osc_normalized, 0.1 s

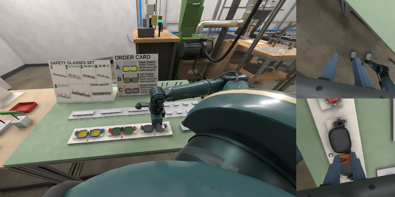R 311 -278 51, 1 2 -100, 83 -56 0, 21. L 461 324 131, 0 0 -100, -9 -100 0, 32. Base. Head -40 42. Camera 93 -53 525, 57 -47 -67, -64 -77 0

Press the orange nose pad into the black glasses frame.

[0.000, 0.000, 0.000, 0.000, 0.000, 0.000, 0.80, 0.000, 0.000, 0.000, 0.000, 0.000, 0.000, 0.41, 0.000, 0.000, 0.000, 0.000, 0.000]
